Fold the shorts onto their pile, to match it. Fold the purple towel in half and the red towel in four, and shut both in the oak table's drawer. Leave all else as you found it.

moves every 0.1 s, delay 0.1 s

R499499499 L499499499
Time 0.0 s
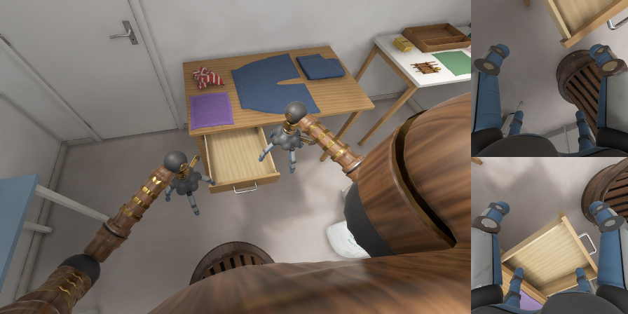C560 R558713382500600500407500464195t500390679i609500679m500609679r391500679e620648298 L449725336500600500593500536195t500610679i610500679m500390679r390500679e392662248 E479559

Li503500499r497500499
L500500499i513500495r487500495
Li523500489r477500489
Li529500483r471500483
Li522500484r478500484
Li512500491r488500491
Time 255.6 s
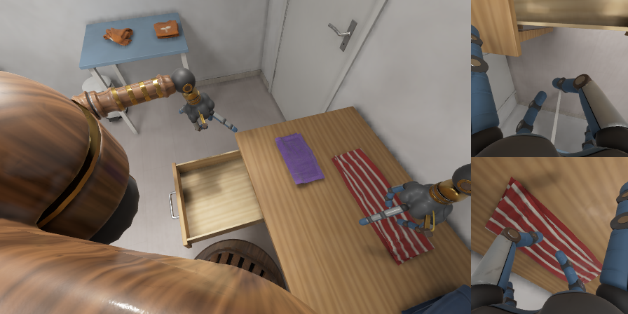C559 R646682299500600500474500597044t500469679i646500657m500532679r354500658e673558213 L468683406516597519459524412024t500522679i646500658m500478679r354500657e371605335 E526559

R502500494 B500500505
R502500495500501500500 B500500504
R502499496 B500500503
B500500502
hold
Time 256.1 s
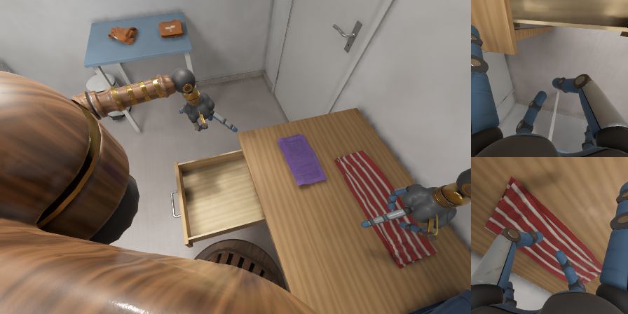C559 R647682297500600500475500597044t500469679i646500657m500532679r354500658e673558211 L468683406516597519459524412024t500522679i646500658m500478679r354500657e371605335 E526559

hold
hold
E493501
E471505
E441509
E417513
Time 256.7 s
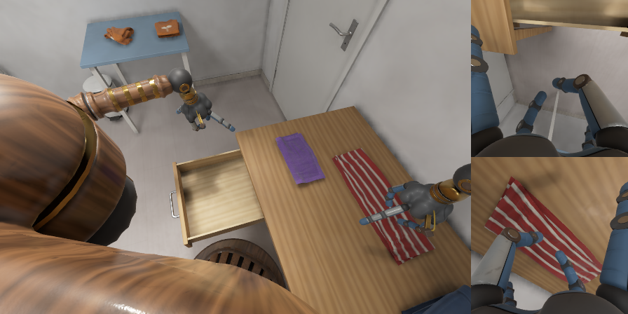C560 R645682302500600500472500596044t500469679i646500657m500532679r354500658e673558217 L462683405516597519462524411024t500522679i646500658m500478679r354500657e367605330 E524559

E411514
E429511
hold
hold
hold
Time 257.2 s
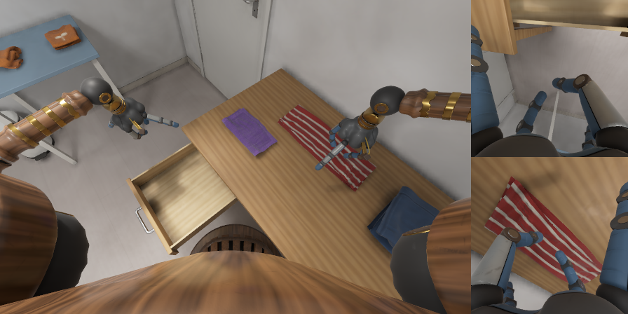C563 R608681352500600500437500578044t500469679i646500657m500532679r354500658e667557285 L399682378507597524499524403024t500522679i646500658m500478679r354500657e340604272 E501563

hold
hold
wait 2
R499500505t500499500m500501500
R498501511
R497504517t500499500
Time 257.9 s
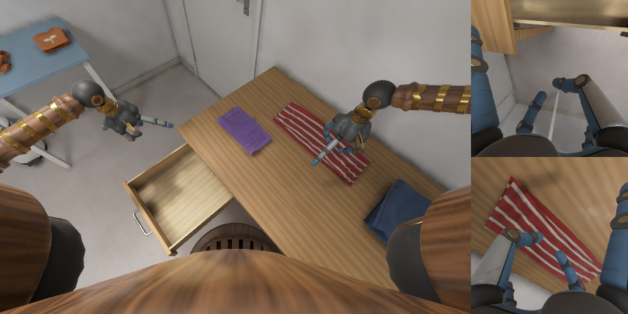C563 R605681356500600500436500576044t500468679i646500657m500532679r354500658e665557289 L396682376506597524501524403024t500522679i646500658m500478679r354500657e339604269 E500563

R496507522
R495509524
R496511524e490512522
R497513521e488512522
R497515518501499500500
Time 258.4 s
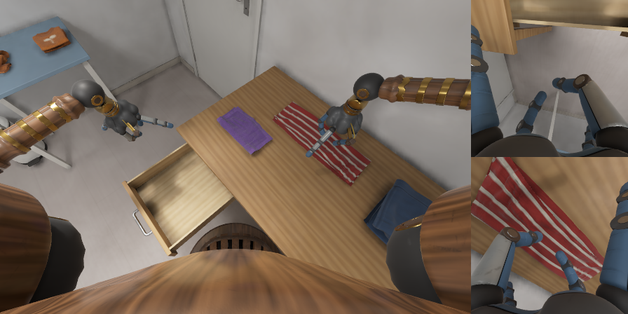C563 R603686368500600500436500577046t500467679i646500657m500533679r354500658e661563298 L396682375506597524501524403024t500522679i646500658m500478679r354500657e339604269 E500563

R498517514
R498517511
R499519507
R499519505
R500516503
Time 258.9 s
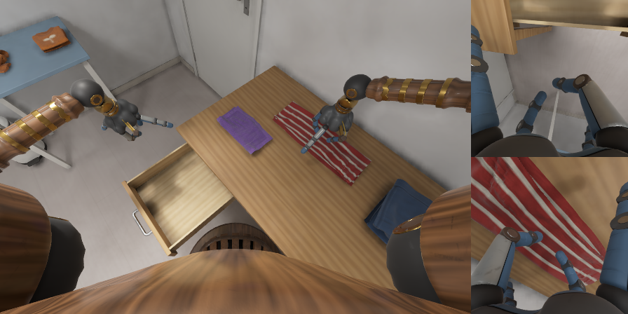C563 R602695375499600500435500576046t500467679i646500657m500533679r354500658e657570304 L396681375506597524501524403024t500522679i646500658m500478679r354500657e339603268 E500563

R500511501e495508506
R500506499e495502507
Re497501504
R500499499
hold
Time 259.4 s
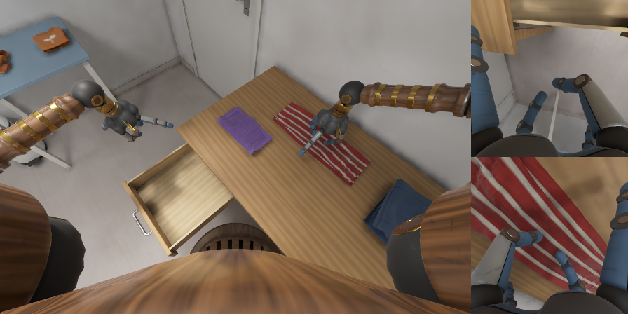C563 R602701376500600500435500576046t500467679i646500657m500533679r354500658e655574306 L396682375507597524501524403024t500522679i646500658m500478679r354500657e339604268 E500563

hold
hold
R499499500
hold
hold
hold
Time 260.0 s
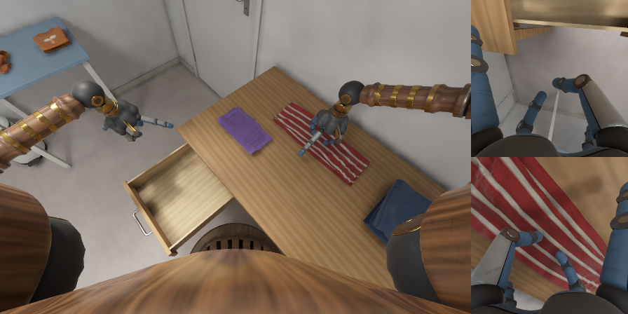C563 R601701377500600500435499576046t500467679i646500657m500533679r354500658e655575306 L396682375506597524501524403024t500522679i646500658m500478679r354500657e339604268 E500563

hold
R500501499
R500502499
R500502500
R500502500
R500502499
R500502498
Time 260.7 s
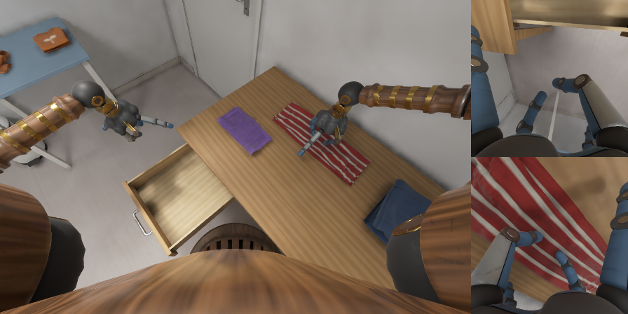C563 R601702377500600500435500576046t500467679i646500657m500533679r354500658e655575307 L396682375506597524501524403024t500522679i646500658m500478679r354500657e339604268 E500563

hold
R500502499500500500500
hold
Rt500499501
Rt500498501
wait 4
Rt500504500m500495500
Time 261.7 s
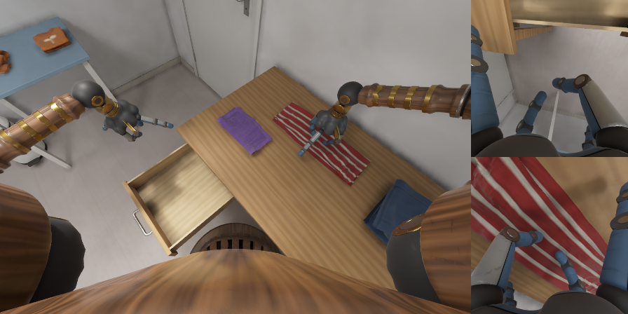C563 R602703377500600500435500576045t500468679i646500657m500532679r354500658e655576307 L396682375507597524501524403024t500522679i646500658m500478679r354500657e340604269 E500563

hold
Rt500505500m500495500
Rt500504500m500495500
Rt500504500m500495500
R500501499t500504500m500495500
